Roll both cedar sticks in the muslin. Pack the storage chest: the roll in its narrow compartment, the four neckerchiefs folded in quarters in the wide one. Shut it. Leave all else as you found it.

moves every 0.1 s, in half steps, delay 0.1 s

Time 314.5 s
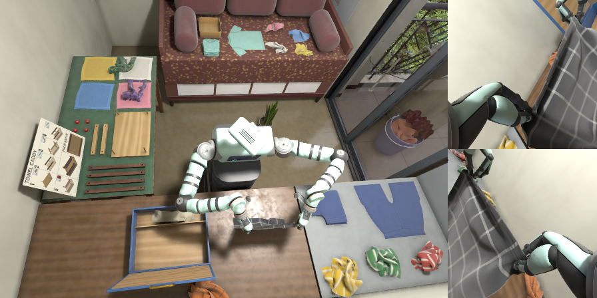C563 R558832300508599485550483415000t512535605i522539605m502538606e476825332 L627832307495599484528517595000t512467605i520458605m504456606e684795393

R502536458 L502534456
R502536458 L502534456
R502536456 L504536458
R502534456 L504536458
R502534456 L502534456
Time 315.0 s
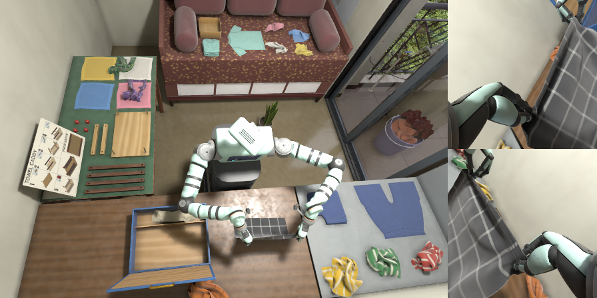C563 R560844286508599486551483415000t512535605i522539605m502538606e479835333 L628844293495599484528517595000t512467605i520458605m504456606e681802381

R502534456 L502534456
R502534456 L504536456
R502534456 L504536456
R502534456 L504534456
R502534458 L504534456
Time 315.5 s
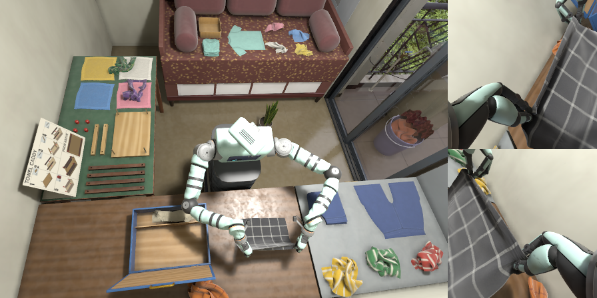C563 R561854274508599486550483415000t512535604i522539605m502538606e483839333 L630854281495599484528517595000t512467605i520458605m504456606e677807374

R502534458 L504532456
R502528464 L502526464e476518469
R502520472 L502520472
R501512482 L501512482
R499504490 L501506490
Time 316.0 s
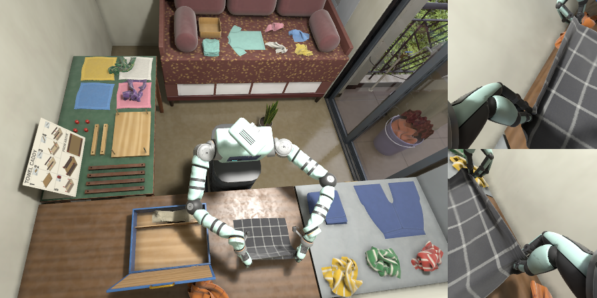C563 R562864263508599486550483415000t512535604i522539605m502538606e488841333 L631864270495599484528517595000t512467605i520458605m504456606e671813366

R498500496 L498502496
hold
hold
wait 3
L496496502
hold
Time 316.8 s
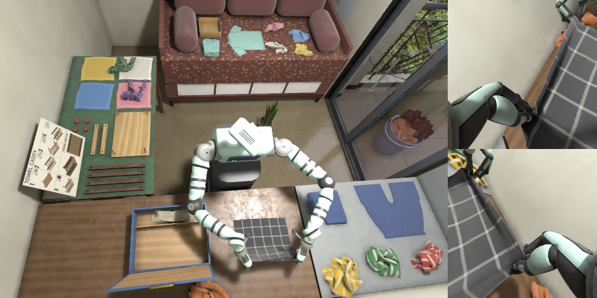C563 R562865262509598485550483415000t512535604i522539605m502538606e489841333 L631865269495598483528518595000t512467605i520458605m504456606e670814364

hold
hold
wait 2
Re498484496
R500496502e487458489
Re483440485
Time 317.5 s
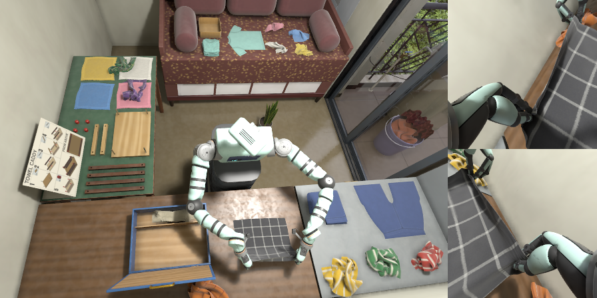C563 R562865261508598485550483415000t512535604i522539605m502538606e488837332 L631865268495598483528518595000t512467605i520458605m504456606e670814364

Re487436487
Re493436490 L498494502
Re498436492
Re502436494
Re508440496
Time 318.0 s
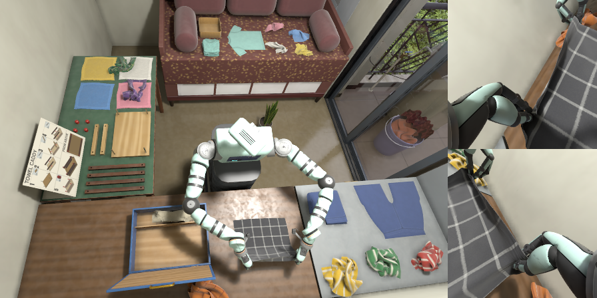C563 R562865261508598485550482415000t512535604i522539605m502538606e485823330 L630865268495598483528518595000t512467605i520458605m504456606e670814364

hold
hold
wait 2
R498496504
hold
hold
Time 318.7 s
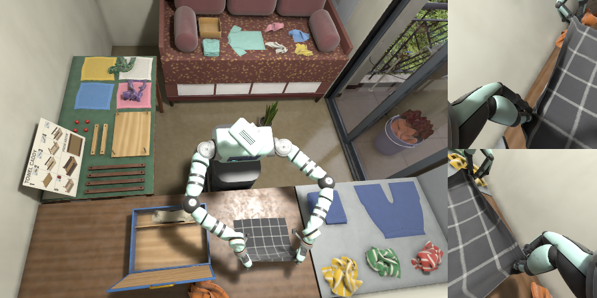C563 R562865262509598485550483415000t512535604i522539605m502538606e485815329 L630865268495598483528518595000t512467605i520458605m504456606e670814364

hold
R497498516e496494502 L497498514
R494498530 L496498528496500500500
R493496546498498498500 L496498542494502502500
R491500558498496498500 L495498554494502502500
R491500562 L493500558494502502500
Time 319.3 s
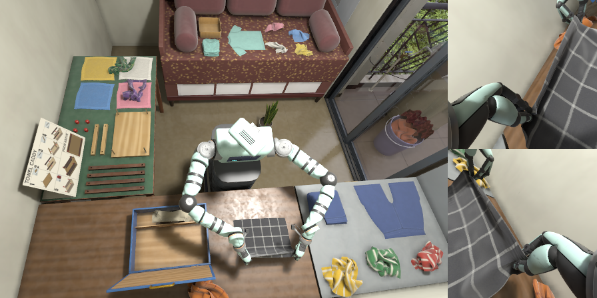C563 R561865269510598484551481416000t512535604i522539605m502538606e481813330 L630865275494598480528521594000t512467605i520458605m504456606e674814368

R493502562500498498500 L493502556494502502500
R493508560500496498500 L495508556494502502500
R493512560 L495512556492502504500
R493516558498498498500 L495516554492502504500
R493520556498498498500 L495520554494502504500
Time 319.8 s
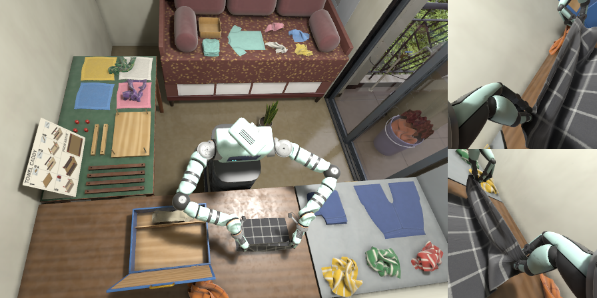C563 R560868285511598483553479417000t512535604i522539605m502538606e472815333 L629868290492596473529528591000t512467605i520458605m504456606e681815380

R491524556498496500500 L493524554492502504500
R491524556498496500500e484516507 L493526554492502502500
R493526554e488518507 L495526554494500502500
R493528552500498498500e488526507 L495528552494502504500
R493532550498496498500e490532507 L495534548492502502500
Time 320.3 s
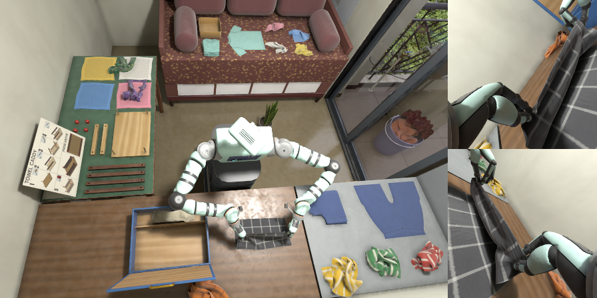C563 R558875300513597481554477419000t512535604i522539605m502538606e467820335 L627875304489593466529536589000t512467605i520458605m504456606e686820391

R493536548e490536507 L495538546494502502500
R494536544498498498500e491536510 L494538544494502502500
R494536544 L496536542494500502500
R494532540500498500500 L496530536494500502500
R494524530498498500500 L496524530
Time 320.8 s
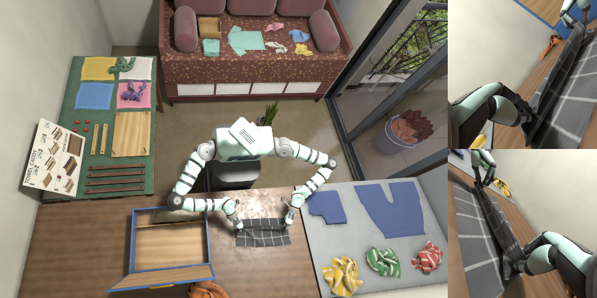C563 R557885312515597480556475421000t512535604i522539605m502538606e464830338 L626885315487591461529542586000t512467605i520458605m504456606e689829400

R495516520 L497516522498502502500
R497510514 L499510514
R498504508 L500504506498500500500
R498498504
hold
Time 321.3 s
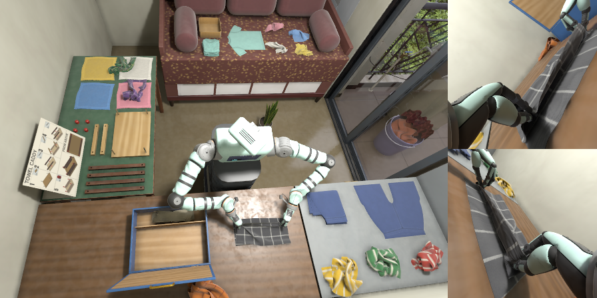C563 R556889316515597479556474421000t512535604i522539605m502538606e464835339 L626889319485590459530544585000t512467605i520458605m504456606e689833405

hold
Li497509496
Lt502490496i498502498m499500498
Lt501507500i499488501m499489500
Lt501520500i500482501m500480500
Lt501523500i499480500m500482500
Lt500516499i499485499m500488499
